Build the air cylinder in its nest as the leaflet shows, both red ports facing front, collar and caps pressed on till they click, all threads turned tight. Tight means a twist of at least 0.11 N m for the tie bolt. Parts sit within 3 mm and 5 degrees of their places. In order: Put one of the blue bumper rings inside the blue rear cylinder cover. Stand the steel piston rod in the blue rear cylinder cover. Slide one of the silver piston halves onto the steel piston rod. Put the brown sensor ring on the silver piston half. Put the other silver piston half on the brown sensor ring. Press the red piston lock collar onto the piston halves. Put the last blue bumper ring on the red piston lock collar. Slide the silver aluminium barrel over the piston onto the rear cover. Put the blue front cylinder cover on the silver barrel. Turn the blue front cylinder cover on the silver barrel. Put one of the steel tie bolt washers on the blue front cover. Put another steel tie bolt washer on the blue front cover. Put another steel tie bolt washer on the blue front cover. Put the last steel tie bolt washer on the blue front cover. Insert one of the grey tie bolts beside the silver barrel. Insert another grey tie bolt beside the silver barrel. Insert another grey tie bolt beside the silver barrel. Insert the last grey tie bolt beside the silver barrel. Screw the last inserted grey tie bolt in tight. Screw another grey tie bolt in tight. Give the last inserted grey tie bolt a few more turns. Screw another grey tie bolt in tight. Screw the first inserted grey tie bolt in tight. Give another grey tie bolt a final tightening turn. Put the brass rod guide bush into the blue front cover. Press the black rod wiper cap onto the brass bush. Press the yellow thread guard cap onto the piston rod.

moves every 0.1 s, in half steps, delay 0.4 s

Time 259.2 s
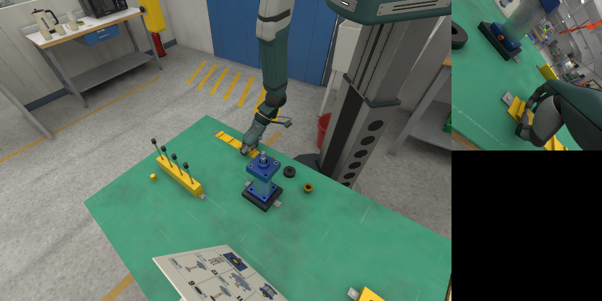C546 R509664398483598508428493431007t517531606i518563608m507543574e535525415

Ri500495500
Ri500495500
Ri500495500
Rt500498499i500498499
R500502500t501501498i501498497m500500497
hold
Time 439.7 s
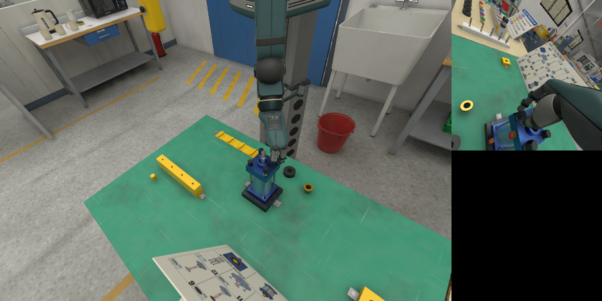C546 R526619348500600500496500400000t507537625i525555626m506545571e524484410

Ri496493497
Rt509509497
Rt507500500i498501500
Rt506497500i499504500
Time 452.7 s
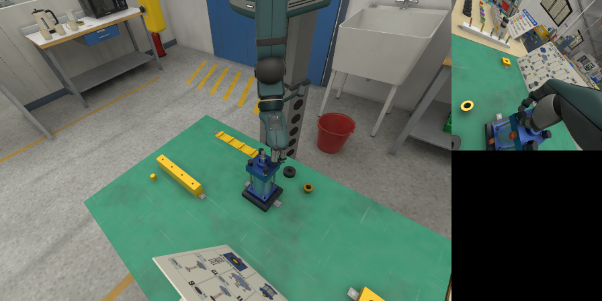C546 R526619348500600500496500400000t508536625i523555626m506545574e525484410

Rt505499500i498502500
Rt504496500i498505500
Rt504494500i498506500
Rt500496500i501504500
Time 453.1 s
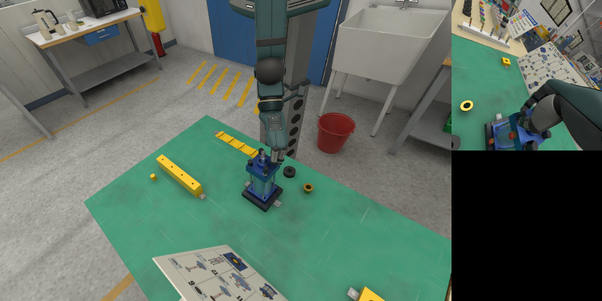C546 R526619348500600500496500400002t511534624i517558625m506545574e525485410

Rt494498500i506502500
Rt488503500i511498500
Rt487506500i512494500
Rt492507500i508493500
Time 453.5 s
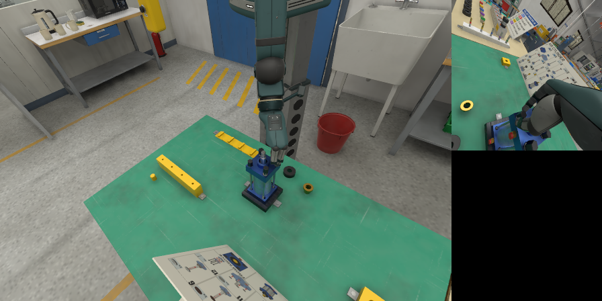C546 R526619348500600500496500400009t516530624i515563625m506545574e524485410

Rt500508500i501492500
Rt506510499i496491498
Rt508510499i494490498
Rt508505499i496494498
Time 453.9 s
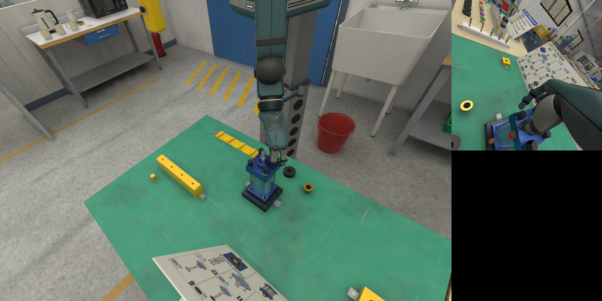C546 R526619348500600500496500400006t503532624i527561626m506545574e524485410

R500500500i496495498
Rt508505499
Rt508506498i496496497
Rt508506498i496495498
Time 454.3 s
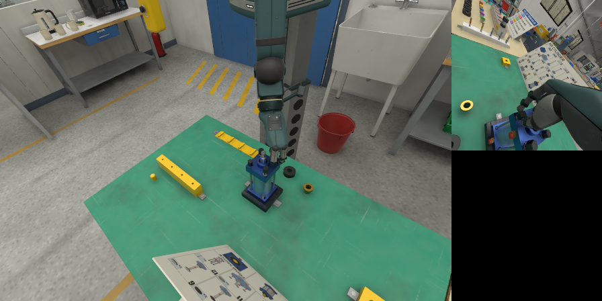C546 R526619348500600500496500400000t505538624i526554626m506545574e524485410

Rt508506498i495495498
R496500500t508507498i495494498
hold
Rt507508497
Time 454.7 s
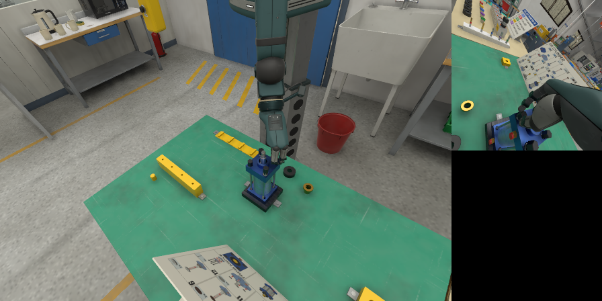C546 R526619348500600500496500400000t509536624i523556625m506545574e525485410

R500500502t504497500i498503500
Rt504494500i498506500
Rt502494500i499506500
Rt496496500i504503500
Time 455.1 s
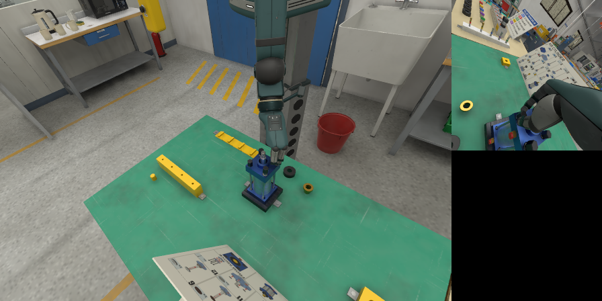C546 R526619348500600500496500400002t512535624i517558626m506545574e524485410

Rt490501500i509499500
Rt487505500i512495500
Rt490507500i510493500
Rt497508499i504493499
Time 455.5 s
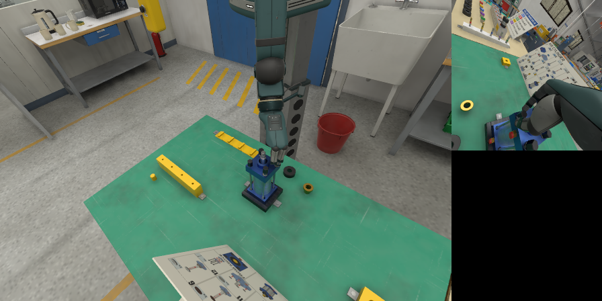C546 R526619348500600500496500400010t515529624i515564626m506545574e524485410

Rt504509499i498491498
Rt508510499i495490497
Rt508506500i496493498
Ri496496499
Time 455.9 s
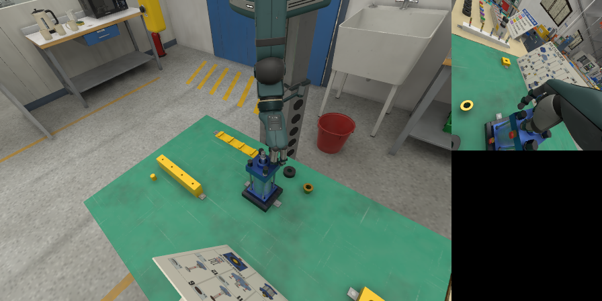C546 R526619348500600500496500400006t503532625i527560626m506545574e524485410

Rt507504499
Rt507505498i496496498
Rt507505498i495496498
R496500500t507506498
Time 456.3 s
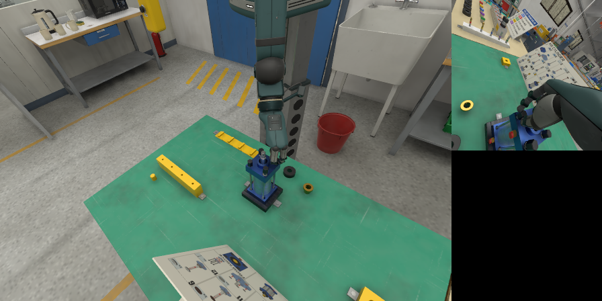C546 R526619348500600500496500400000t506538624i526554625m506545574e524485410

Rt507506498i495495498
Rt507507498
Rt505506497
Rt500495500i498506501
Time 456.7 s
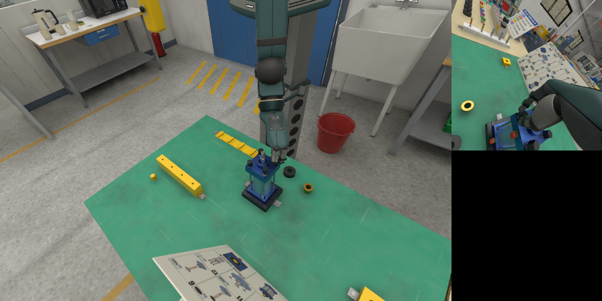C546 R527619348500600500496500400000t510536624i522555625m506545574e525485410

Rt499491500i498510501
Rt498490501i498511501
Rt495494500i501505500
R500500500t491499500i507501500
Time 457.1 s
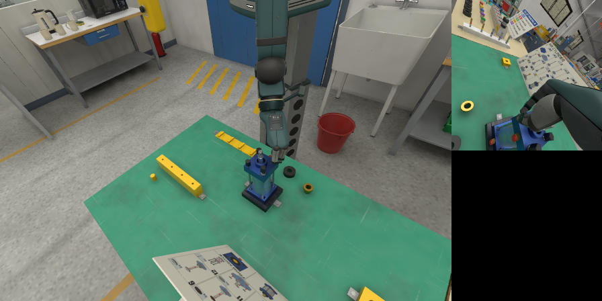C546 R527619348500600500496500400000t518538623i517553624m506545574e525484410

Rt487504500i511497500
Rt488507500i512494500
Rt493507500i506493500
Rt501508500i500492499
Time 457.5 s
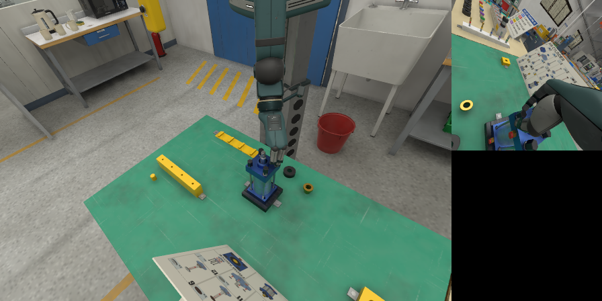C546 R526619348500600500496500400010t516529624i516564625m506545574e524485410

Rt506510499i495490498
Rt508509499i495491498
Rt507505500i496495499
Rt508504499
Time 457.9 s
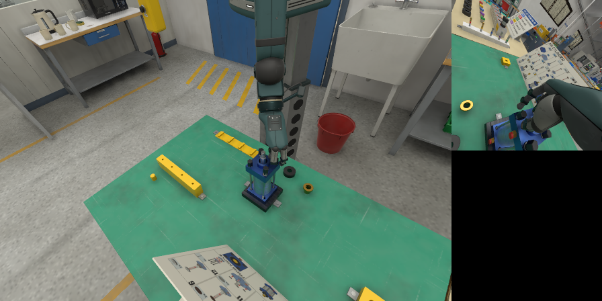C546 R526619348500600500496500400002t502535624i528558626m506545574e524485410

Rt508504499i496496498
Rt509505498i496496497
Rt508506498i496496497
R496500500t508507497i496495497
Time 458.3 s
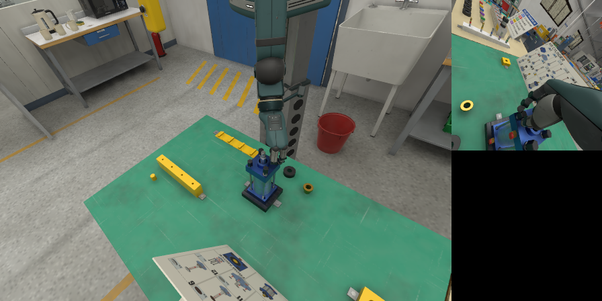C546 R526619348500600500496500400000t505537625i525555626m506545574e524485410

Rt508507498i496494498
hold
Rt506508497i498493498
Rt503497500i498504500
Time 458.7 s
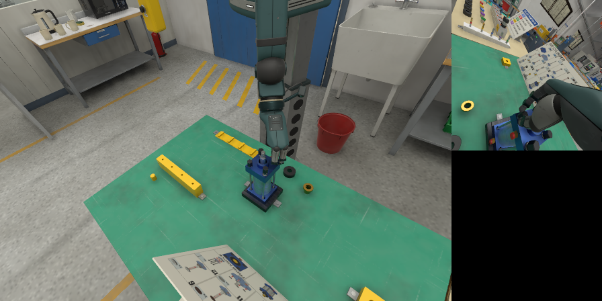C546 R527619348500600500496500400001t510535624i521557625m506545574e525485410

Rt502494500i498506500
Rt501495500i500506500
Rt495497500i505503500
Rt489502500i510498500
